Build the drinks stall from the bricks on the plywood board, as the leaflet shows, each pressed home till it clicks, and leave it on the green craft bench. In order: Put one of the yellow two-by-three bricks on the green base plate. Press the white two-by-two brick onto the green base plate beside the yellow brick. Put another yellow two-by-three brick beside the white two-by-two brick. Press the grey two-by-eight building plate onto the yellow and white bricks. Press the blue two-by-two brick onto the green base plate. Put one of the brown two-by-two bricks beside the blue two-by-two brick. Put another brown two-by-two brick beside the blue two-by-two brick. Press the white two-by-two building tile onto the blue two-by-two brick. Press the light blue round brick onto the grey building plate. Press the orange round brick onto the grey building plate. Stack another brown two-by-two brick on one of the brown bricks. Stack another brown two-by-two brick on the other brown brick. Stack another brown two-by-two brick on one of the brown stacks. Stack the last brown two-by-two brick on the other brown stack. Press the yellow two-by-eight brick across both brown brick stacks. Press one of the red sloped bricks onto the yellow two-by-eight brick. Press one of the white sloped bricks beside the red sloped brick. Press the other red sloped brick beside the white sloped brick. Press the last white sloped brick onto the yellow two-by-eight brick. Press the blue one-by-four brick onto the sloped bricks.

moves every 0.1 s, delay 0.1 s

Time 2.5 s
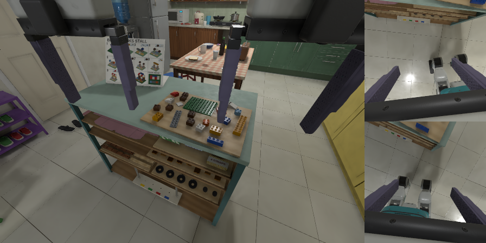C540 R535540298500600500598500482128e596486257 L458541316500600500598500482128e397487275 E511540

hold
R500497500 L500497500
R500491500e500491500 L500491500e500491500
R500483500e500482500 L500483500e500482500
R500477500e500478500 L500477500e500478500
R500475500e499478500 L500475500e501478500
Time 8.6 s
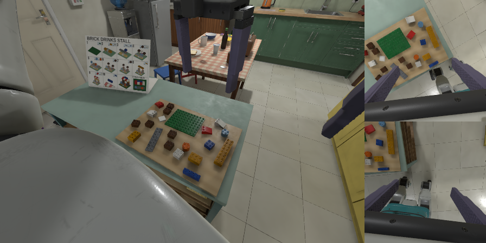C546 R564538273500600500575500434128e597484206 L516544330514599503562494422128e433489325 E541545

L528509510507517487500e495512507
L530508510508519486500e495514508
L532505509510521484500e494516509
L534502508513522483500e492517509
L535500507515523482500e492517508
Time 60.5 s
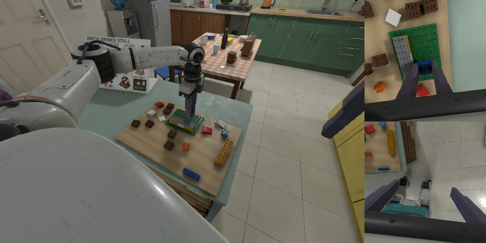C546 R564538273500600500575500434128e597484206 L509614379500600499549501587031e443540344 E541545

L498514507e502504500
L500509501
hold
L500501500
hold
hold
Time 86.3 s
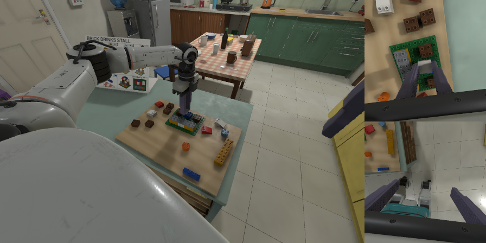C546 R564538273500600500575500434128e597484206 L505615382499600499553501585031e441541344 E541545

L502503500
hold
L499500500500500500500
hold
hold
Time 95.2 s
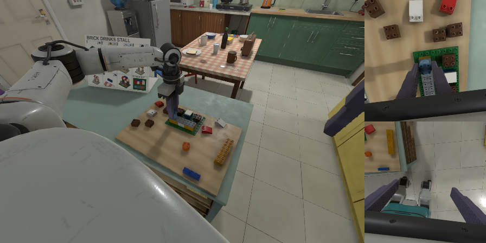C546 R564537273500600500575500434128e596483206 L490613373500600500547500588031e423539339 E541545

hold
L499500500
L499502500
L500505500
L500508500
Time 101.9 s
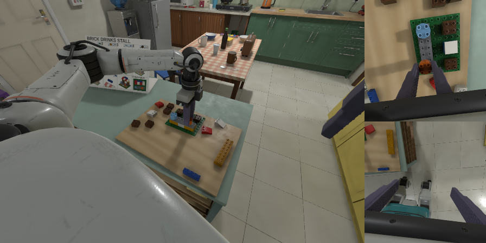C546 R564538273500600500575500434128e597484206 L507612363500600499547501588031e435540343 E541545

L500501502
hold
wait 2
L500503499
L500506499
L501505500
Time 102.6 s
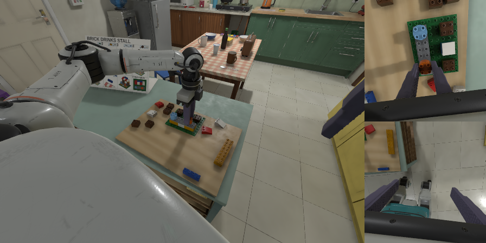C546 R564538273500600500575500434128e597484206 L507613364500600500547500588031e436540343 E541545

L501502501
hold
L499501500
L499504500
L500507500
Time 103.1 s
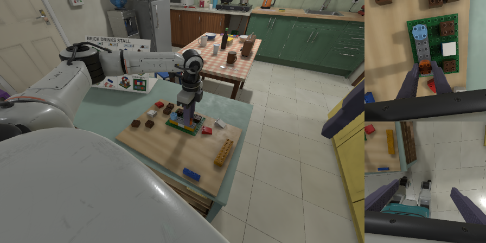C546 R564538273500600500575500434128e597484206 L508614364500600500547500588031e436541343 E541545

L500509500
L500511500
L500509500
hold
L500505500
L500501500e499496500
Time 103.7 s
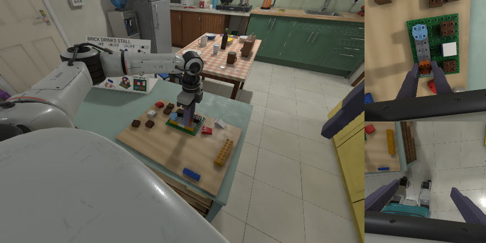C546 R564538273500600500575500434128e597484206 L508615365500600500547500588031e436541343 E541545

hold
hold
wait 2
L500500500500500500512
hold
hold
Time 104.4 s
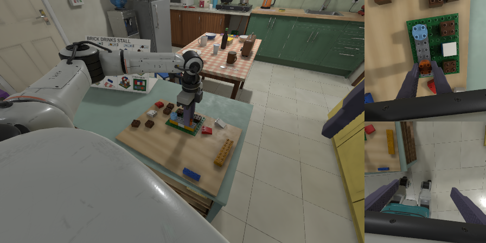C546 R564538273500600500575500434128e597484206 L508615364500600500547500588031e436540343 E541545

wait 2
L500500500
hold
L500496500
L500492500
L500487500
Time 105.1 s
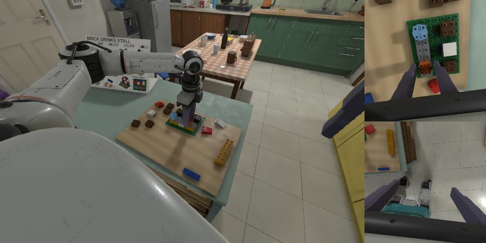C546 R564538273500600500575500434128e597484206 L508615364500600500547500588043e436540343 E541545

L499485500
L494489500
L486495501
L470498503500499500500
L455500505
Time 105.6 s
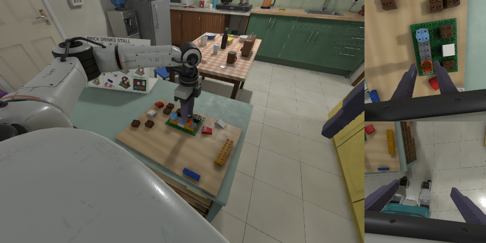C546 R564538273500600500575500434128e597484206 L503609364500600500547500588043e429538341 E541545

L443501505499499500500
L438502505499499500500
L438506505
L443512505500499501500
L457516504500498501500
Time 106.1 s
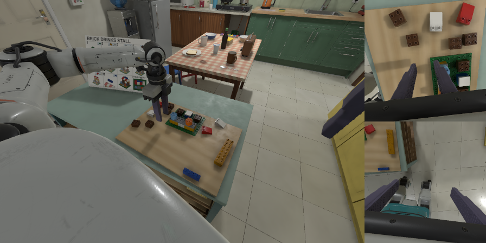C546 R564538273500600500575500434128e597484206 L475610367501600500545500589043e408538331 E541545

L472517503
L486513502
L495508501
L499504500
hold
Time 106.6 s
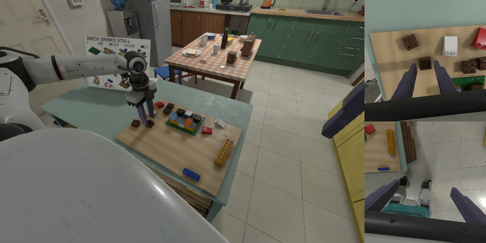C546 R564538273500600500575500434128e597484206 L461617368500600500544500590043e401538325 E541545

hold
hold
L500504500
L500507500
L500510500
L500511500
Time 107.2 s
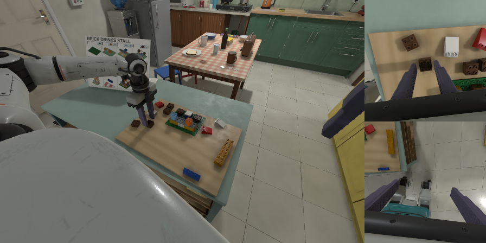C546 R564538273500600500575500434128e597484206 L461619368500600500544500590043e401538326 E541545

L500509500
L500506500
hold
L500501500
hold
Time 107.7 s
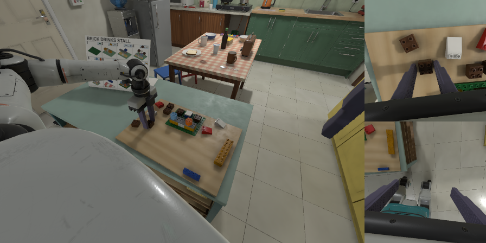C546 R564538273500600500575500434128e597484206 L461623368500600500544500590043e401539326 E541545

hold
L500500500500500500478
hold
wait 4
L501497501
L501491501
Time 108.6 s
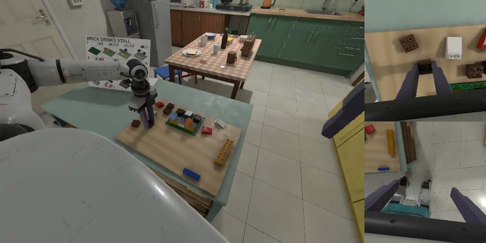C546 R564538273500600500575500434128e597484206 L461623368500600500544500590031e401539326 E541545

L507481503
L515471508500501500500
L526468514
L535472519500501500500e531496523
L541482522500501500500e538495525
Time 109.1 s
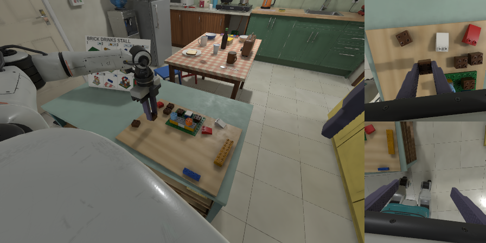C546 R564538273500600500575500434128e597484206 L468612372500600500545500589031e406538330 E541545

L544492523500501500500
L543499522500501500500
L542502522501501500500
L535507518
L524515513501501499500
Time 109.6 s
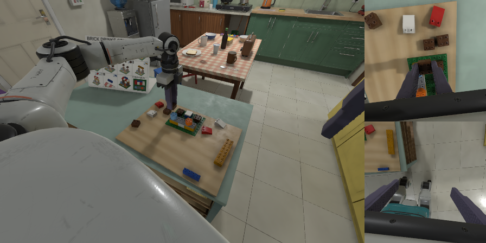C546 R564538273500600500575500434128e597484206 L492607385499600499546501589031e433538342 E541545

L513518508501501499500
L505515504
L502509501
L500504500
hold
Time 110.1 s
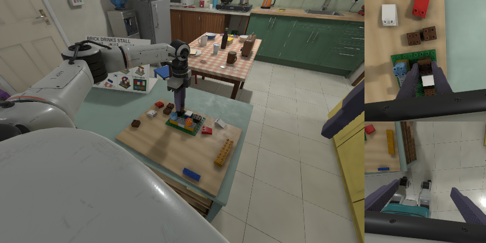C546 R564538273500600500575500434128e597484206 L498614388500600500547500588031e437540343 E541545

hold
hold
L500502500
L501505500
L501504501
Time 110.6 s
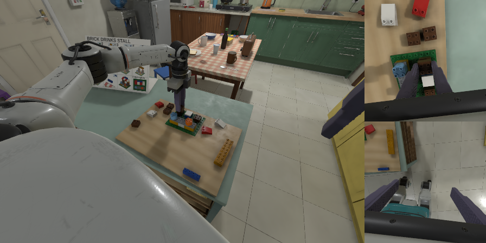C546 R564538273500600500575500434128e597484206 L498615388500600500547500588031e437540343 E541545

L500502501
hold
L499501500
L499504500
L500506500
L500509500
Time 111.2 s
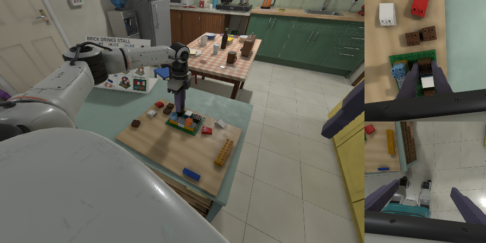C546 R564538273500600500575500434128e597484206 L498616388500600500547500588031e438541343 E541545

L500511500
L500509500
hold
L500505500
L500501500
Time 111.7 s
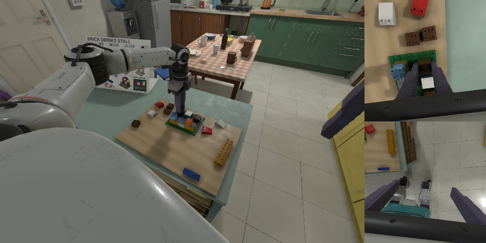C546 R564538273500600500575500434128e597484206 L498617389500600500547500588031e438541344 E541545

L500500500
hold
hold
L500500500500500500512
hold
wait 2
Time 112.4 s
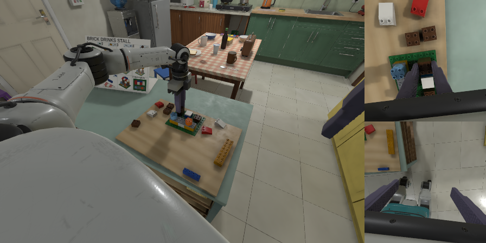C546 R564538273500600500575500434128e597484206 L498617388500600500547500588036e438541343 E541545

hold
hold
L500497500
L500493500
L500487500
L499482499
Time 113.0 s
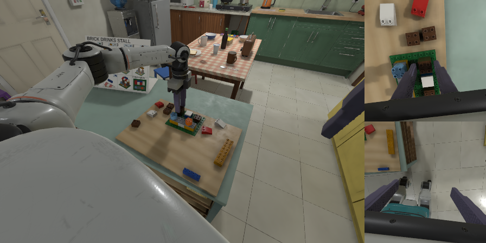C546 R564538273500600500575500434128e597484206 L498615388500600500547500588043e438541343 E541545

L492484497500499500500
L482490494500497500500
L471496490500495500500
L460499486500493500500
L452501483499492500500
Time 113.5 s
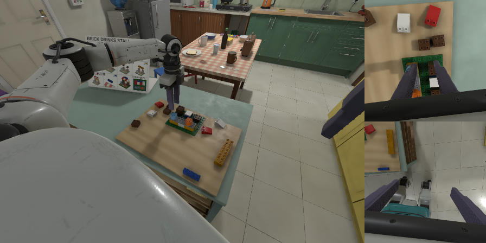C546 R564538273500600500575500434128e597484206 L488609385500600501542499591043e429538341 E541545

L449501482499492500500
L449504482499491500500
L449507482499491500500
L450510482499491501500
L453512483499492501500
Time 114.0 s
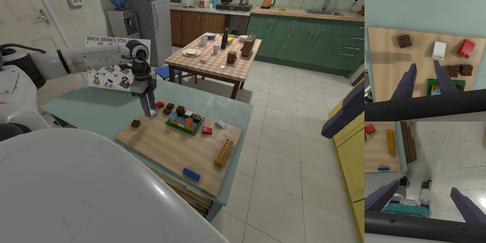C546 R564538273500600500575500434128e597484206 L458612374500600501525499597043e400537325 E541545

L460513486499494500500
L472512490500495500500
L484510494
L493506498
L498503499
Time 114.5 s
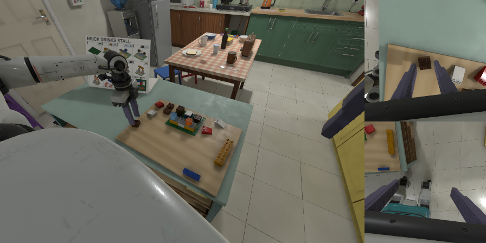C546 R564538273500600500575500434128e597484206 L445617369500600501518499598043e392536317 E541545

hold
hold
hold
L501504501
L501508501500499500500
L500510500
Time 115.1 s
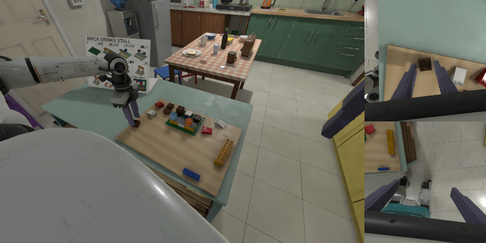C546 R564538273500600500575500434128e597484206 L445619369500600500518500598043e392536317 E541545

L500511500
L500509500
L500506500
L500503500
hold
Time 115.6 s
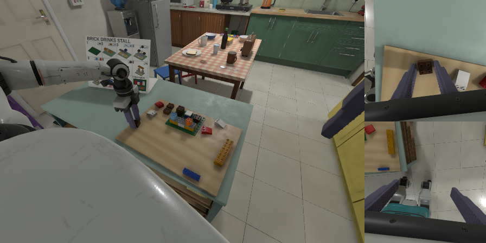C546 R564538273500600500575500434128e597484206 L445623369500600500517500599043e393536318 E541545

hold
L500500500500500500477
hold
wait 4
L500499500
L501496501
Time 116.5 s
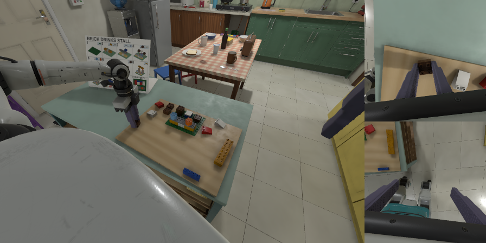C546 R564538273500600500575500434128e597484206 L444623369500600500517500599031e393536318 E541545

L504492501500501500500
L514485501500502500500
L527478502500503500500
L541474504499505500500
L552473506499507500500
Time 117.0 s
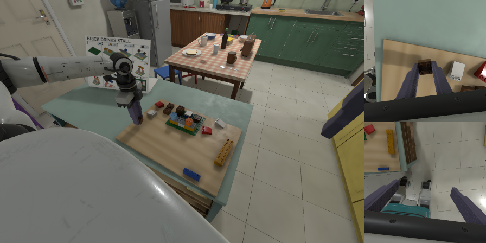C546 R564538273500600500575500434128e597484206 L451617370500600500520500598031e395537320 E541545

Re500500499 L557479506500507500500e537499531
L559486505501507500500
L559492506501507500500
L559498506500507500500
L559500506500507500500
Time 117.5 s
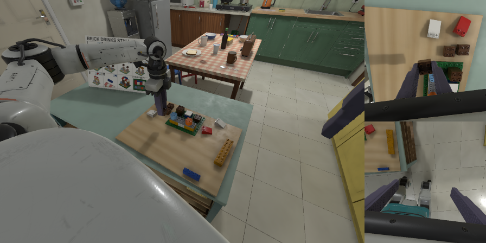C546 R564538273500600500575500434128e597483206 L481607373500600500532500595031e416537336 E541545

L558500505500507499500
L556502505501507499500
L551504505501507499500
L539511505501505499500
L526517504501503499500
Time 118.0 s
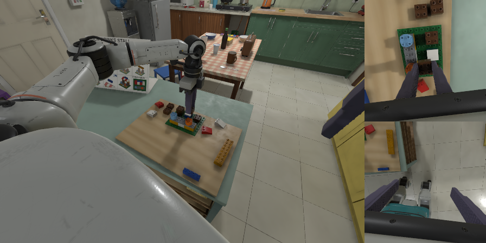C546 R564538273500600500575500434128e597483206 L512607376499600499545501589031e444538344 E541545

L513516502
L504512500
L500506500
hold
hold
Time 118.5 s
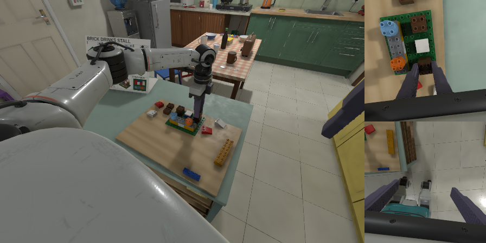C546 R564538273500600500575500434128e597483206 L519614377500600500547500588031e451541345 E541545

hold
L500503499500501500500
L500506499500502500500
L500505500
L500502501
hold
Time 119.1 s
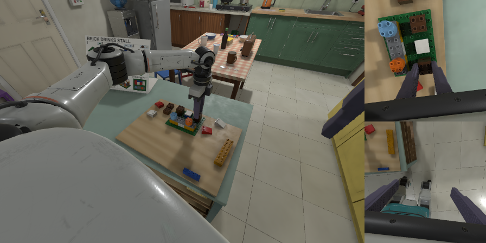C546 R564538273500600500575500434128e597484206 L519616376500600500549500587031e451542344 E541545

L499501500
L499504500
L500507500
L500509500
L500511500
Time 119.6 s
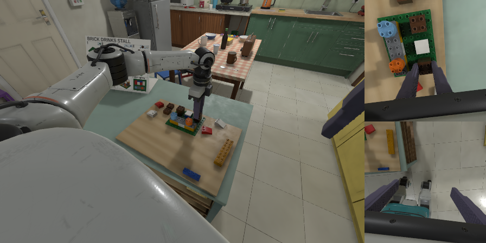C546 R564538273500600500575500434128e597484206 L519617377500600500548500587031e451542345 E541545

L499509500
hold
L499505500
L499501500
L500500500
hold
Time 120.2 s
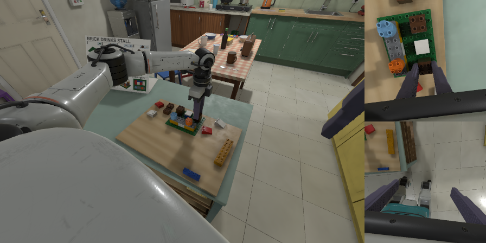C546 R564538273500600500575500434128e597484206 L519617377500600500548500587031e451542344 E541545

hold
L500500500500500500511
hold
hold
hold
hold
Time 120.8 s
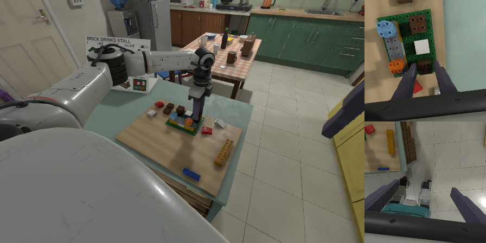C546 R564538273500600500575500434128e597483206 L519617377500600500548500587042e451542344 E541545

hold
L500498500
L500494500
L500489500
L499485500500499500500
L495486502500494500500
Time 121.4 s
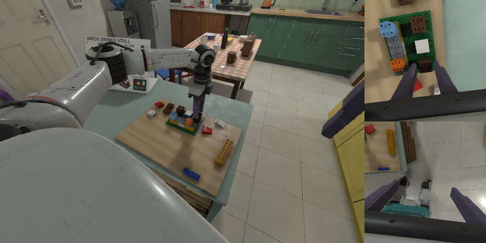C546 R564538273500600500575500434128e597483206 L519613377500600500548500588042e451541345 E541545

L488492505500487500500
L480497508500478500500e486496500
L473500510499469500500e481497499
L469500512499463500500e478497498
L467501513500461500500
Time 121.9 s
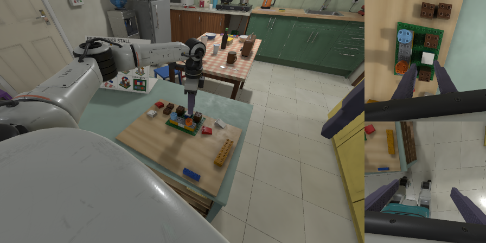C546 R564538273500600500575500434128e597483206 L509610380500600500511500599042e444539344 E541545

L467500513500461500500
L466500513500461500500
L466500513500461501500
L467500513500461501500
L469501512500464500500
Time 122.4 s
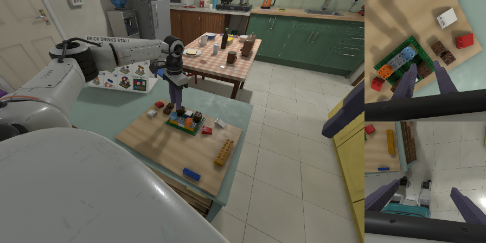C546 R564538273500600500575500434128e597483206 L491610387500600500441500580042e432538342 E541545

L473502510500470500500
L481506507500478500500
L490513504500488500500
L496516502500495501500
L499514501
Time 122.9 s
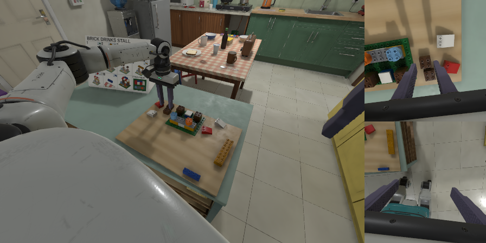C546 R564538273500600500575500434128e597483206 L480614391500600500413501549042e425540340 E541545

L500509500
hold
hold
hold
L501503500
L501507500
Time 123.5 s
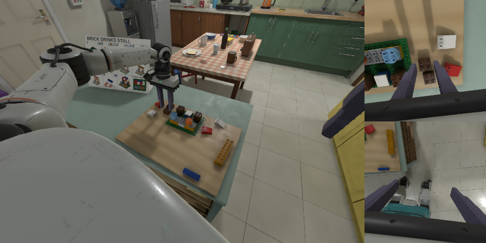C546 R564538273500600500575500434128e597483206 L480617391500600500412500548042e426541340 E541545

L501511500
L501511500
L501509500
L500506500
L500503500
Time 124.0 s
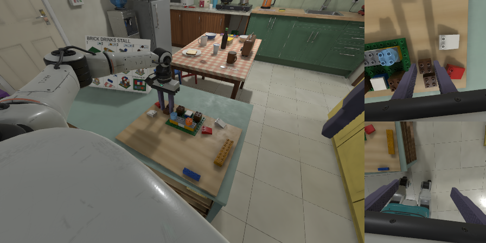C546 R564538273500600500575500434128e597483206 L480622391500600500413500548042e427542340 E541545

hold
L500500500
hold
L500500500500500500478
hold
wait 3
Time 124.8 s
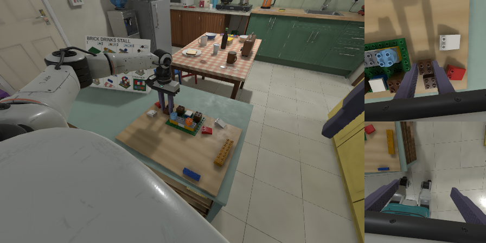C546 R564538273500600500575500434128e597483206 L480623391500600500413500548032e427543340 E541545

hold
L500499500
L500494500500501500500
L501487500500503500500
L504476499500510500500
L508469498500519500500
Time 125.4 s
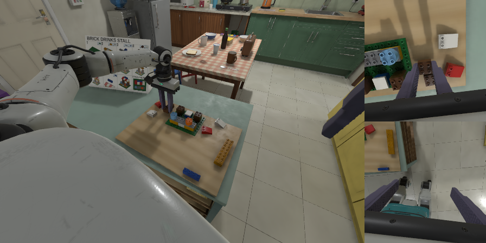C546 R564538273500600500575500434128e597483206 L481619391500600500415500552031e427542340 E541545

L511471498500530500500
L515479497500538500500e508491503
L516489496500541500500e511494504
L516496497500542500500e510498503
L516500497499543500500e512500503
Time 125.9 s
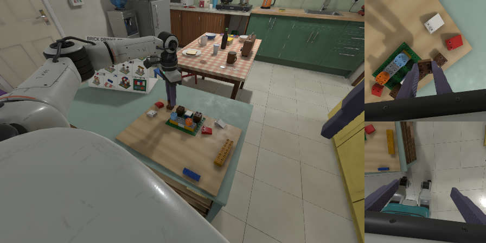C546 R564538273500600500575500434128e597484206 L489608390500600500470500595031e431538342 E541545

L517501497500543500500e512501503
L516502496500541500500e511499503
L514503497500537500500e510500502
L511503498500528500500
L507503498500519500500
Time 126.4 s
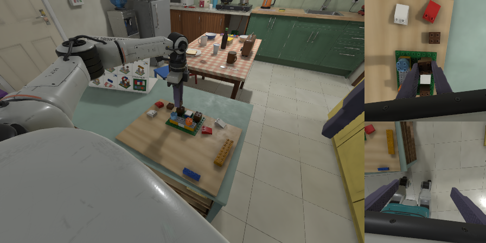C546 R564538273500600500575500434128e597483206 L496608388500600500535500594031e436537343 E541545

L504502499500510500500
L502501500
hold
hold
L500503500
L500506500
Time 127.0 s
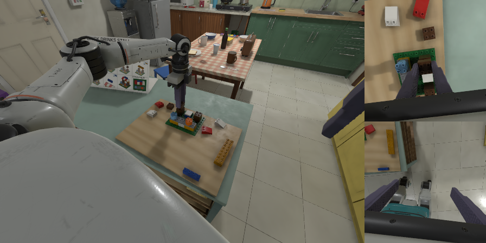C546 R564538273500600500575500434128e597483206 L498609388500600500547500588031e438538343 E541545

L500505501
hold
hold
L499501500
L499504500
L500506500
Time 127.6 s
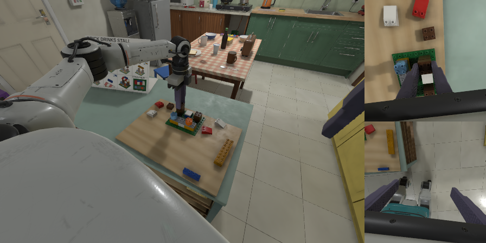C546 R564538273500600500575500434128e597483206 L498611388500600500547500588031e438539343 E541545

L500509500
L500512500
hold
hold
L500505500
